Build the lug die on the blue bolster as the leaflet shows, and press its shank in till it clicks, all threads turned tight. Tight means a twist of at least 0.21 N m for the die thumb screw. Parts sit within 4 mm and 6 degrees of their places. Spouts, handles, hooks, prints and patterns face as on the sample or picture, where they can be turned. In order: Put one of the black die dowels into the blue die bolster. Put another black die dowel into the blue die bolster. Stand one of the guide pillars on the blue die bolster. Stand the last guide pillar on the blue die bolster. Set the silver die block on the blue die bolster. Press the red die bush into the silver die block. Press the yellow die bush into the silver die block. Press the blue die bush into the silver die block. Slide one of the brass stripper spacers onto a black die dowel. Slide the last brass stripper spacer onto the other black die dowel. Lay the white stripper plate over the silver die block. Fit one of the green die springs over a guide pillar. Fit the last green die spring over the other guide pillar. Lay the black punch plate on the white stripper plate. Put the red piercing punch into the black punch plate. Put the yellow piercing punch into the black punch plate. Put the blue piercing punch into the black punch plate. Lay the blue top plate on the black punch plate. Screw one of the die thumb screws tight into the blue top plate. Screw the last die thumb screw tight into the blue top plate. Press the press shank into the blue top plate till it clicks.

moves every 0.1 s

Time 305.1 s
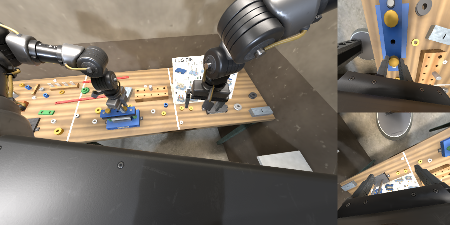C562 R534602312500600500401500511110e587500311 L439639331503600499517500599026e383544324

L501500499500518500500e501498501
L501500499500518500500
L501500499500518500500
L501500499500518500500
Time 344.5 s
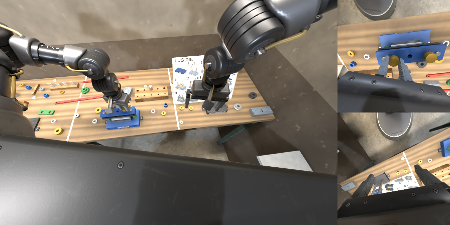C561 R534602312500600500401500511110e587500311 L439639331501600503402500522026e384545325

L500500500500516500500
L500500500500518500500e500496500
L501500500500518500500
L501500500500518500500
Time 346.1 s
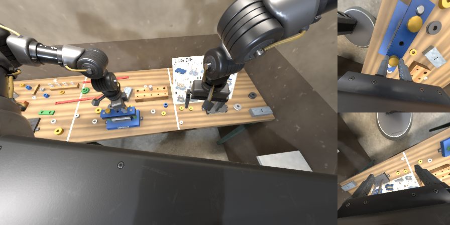C561 R534602312500600500401500511110e587501312 L439640331503600501468500595026e383544324

L501500500500518500500
L501500500500518500500
L500500500500518500500
L500500500500518500500
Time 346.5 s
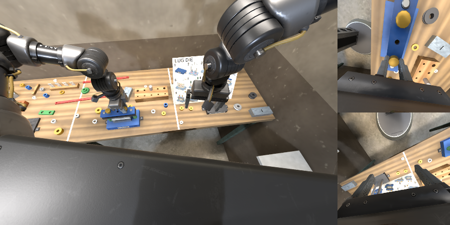C561 R534602312500600500401500511110e587501312 L439640331503600500490500600026e383545324

L500500500500518500500
L500500500500518500500
L500500500500518500500e502496501
L500500500500518500500
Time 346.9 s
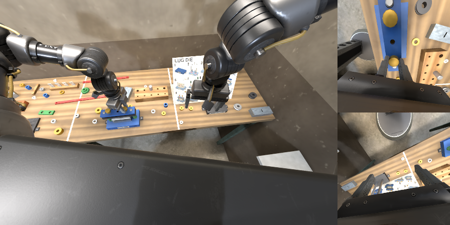C561 R534602312500600500401500511110e587500312 L439640331503600499519500598026e383544324

L500500500500517500500
L500500500500518500500
L500500500500518500500
L500500500500518500500
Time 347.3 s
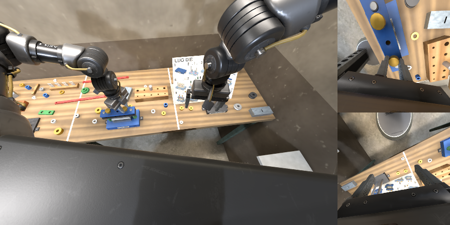C561 R534601312500600500401500511110e587500311 L439640331503600499544500590026e383543324

L500500500500518500500
L500500500500518500500
L500500500500518500500
L500500500500517500500
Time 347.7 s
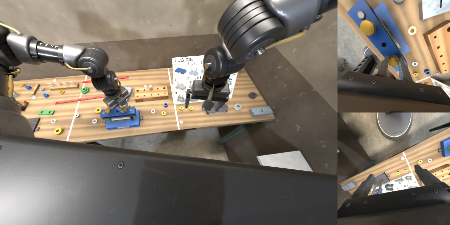C561 R534602312500600500401500511110e587500311 L439640331503600498565500576026e384543324

L500500500500517500500e505497502
L500500500500518500500
L500500500500518500500
L500500500500518501500
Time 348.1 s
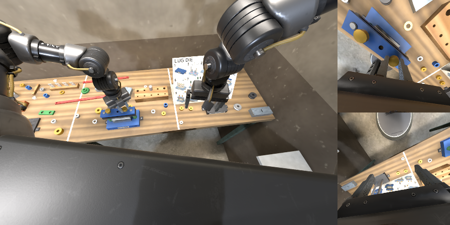C561 R534602312500600500401500511110e587501312 L439640331502600497582500557026e384543325

L500500500500518501500
L500500500500518500500
L500500500500518500500
L500500500500518500500
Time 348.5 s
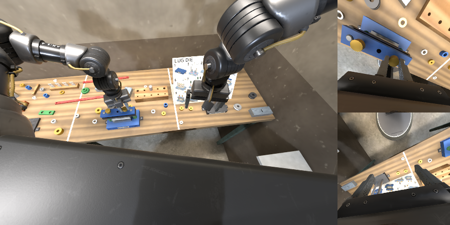C561 R534602312500600500401500511110e587501312 L439640331501600497594500534026e385543325

L500500500500518500500
L500500500500518500500
L500500500500518500500e505496502
L500500500500517500500
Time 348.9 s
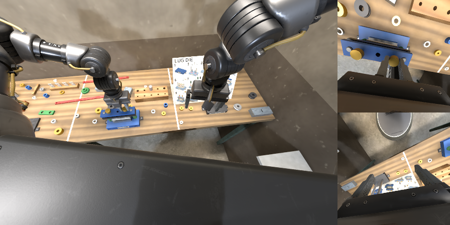C561 R534602312500600500401500511110e587501312 L439640331500600497600500509026e386542326

L500500500500517500500
L500500500500518500500
L500500500500518500500
L500500500500518500500
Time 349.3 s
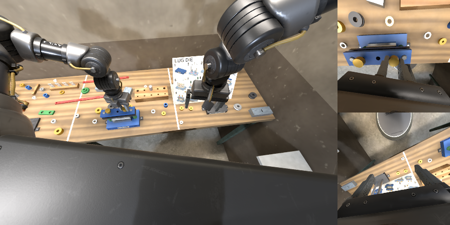C561 R534602312500600500401500511110e587501312 L439640331500600497599500483026e387541326

L500500500500517500500
L500500500500518500500
L500500500500518500500
L500500500500518500500
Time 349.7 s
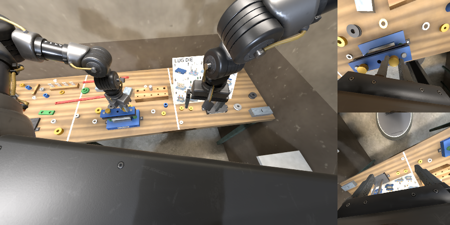C561 R534602312500600500401500511110e587501312 L439640331499600497591500459026e387541326

L500500500500518500500
L500500500500518500500
L500500500500518500500e502497501
L500500500500518500500
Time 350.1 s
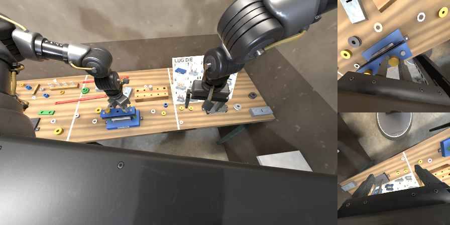C561 R534602312500600500401500511110e587500312 L439640331498600498577500437026e388541327

L500500500500514500500
hold
hold
hold
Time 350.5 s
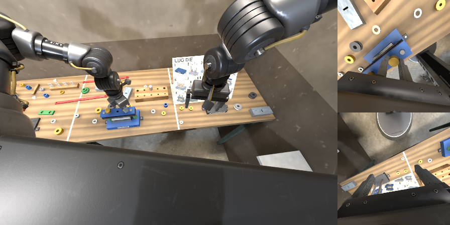C561 R534602312500600500401500511110e587500311 L439640331498600498571500430026e388540327

L500500500500507500500
L500500500500514500500
L500500500500518500500
L500500500500518500500
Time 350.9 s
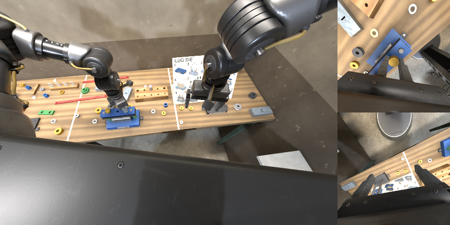C561 R534602312500600500401500511110e587500311 L439640331497600498557500418026e388540327

L500500500500518500500
L500500500500518500500e502496501
L500500500500518500500
L500500500500518500500
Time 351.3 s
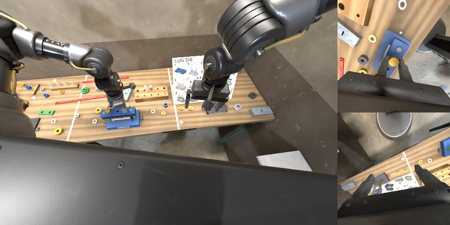C561 R534602312500600500401500511110e587501312 L439640331497600499534500406026e389540327

L500500500500518500500
L500500500500518500500
L500500500500518500500
L500500500500518500500
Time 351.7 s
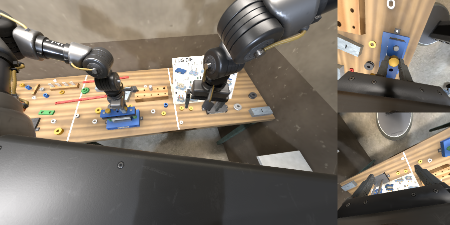C561 R534602312500600500401500511110e587501312 L439640331497600500511500401026e389540327

L500500500500518500500
L500500500500518500500
L500500500500518500500
L500500500500518500500
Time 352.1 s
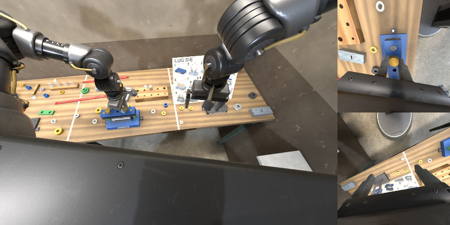C561 R534602312500600500401500511110e587501312 L439640331497600500482500402026e389540327

L500500500500517500500e499496500
L500500500500517500500
L500500500500518500500
L500500500500518500500
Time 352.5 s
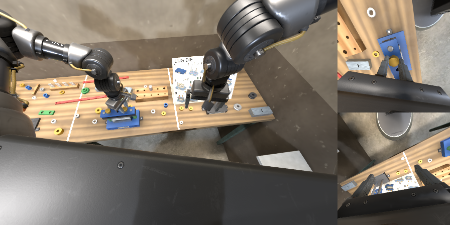C561 R534602312500600500401500511110e587501312 L439640331497600501458500409026e389539327

L500500500500518500500
L500500500500518500500
L500500500500518500500
L500500500500517500500
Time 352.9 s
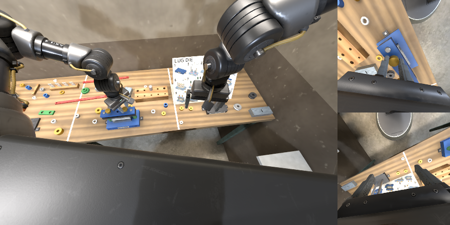C561 R534602312500600500401500511110e587501312 L439640331498600502436500423026e389539327

L500500500500517500500
L500500500500518500500
L500500500500518500500e501497500
L500500500500518500500
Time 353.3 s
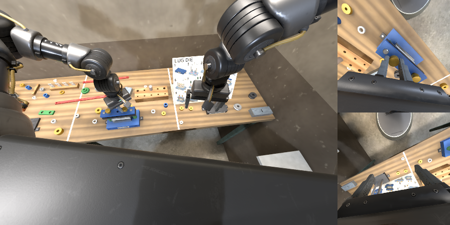C561 R534602312500600500401500511110e587501312 L439640331498600502419500441026e389539327

L500500500500518500500
L500500500500518500500
L500500500500518500500
L500500500500516500500
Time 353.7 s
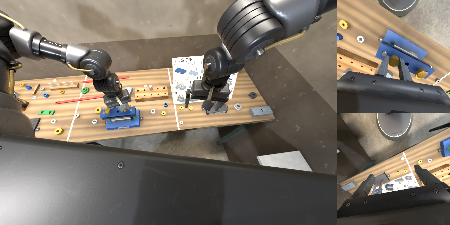C561 R534602312500600500401500511110e587501312 L439640331499600503408500461026e388539327

L500500500500510500500
hold
L500500500500501500500
hold
hold
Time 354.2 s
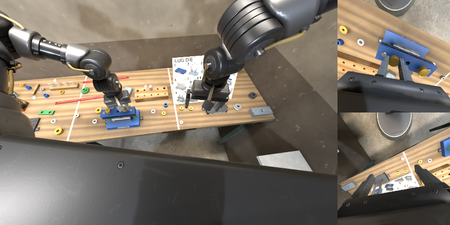C561 R534602312500600500401500511110e587501312 L439640331499600503405500470026e388539327

L500500500500500500511
hold
hold
hold
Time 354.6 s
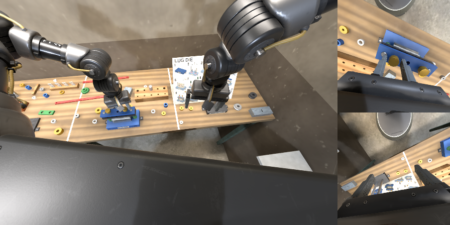C561 R534602312500600500401500511110e587501312 L439640331499600503405500470037e388539327

L500499500500496500500
L500499500500488500500
L500500500500483500500
L500500500500481500500
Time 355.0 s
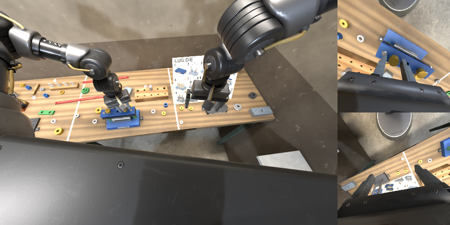C561 R534602312500600500401500511110e587501312 L439640332499600503410500457037e388539327

L500500500500481500500
L500500500500481500500e502498501
L500500499500481500500
L501500500500481500500
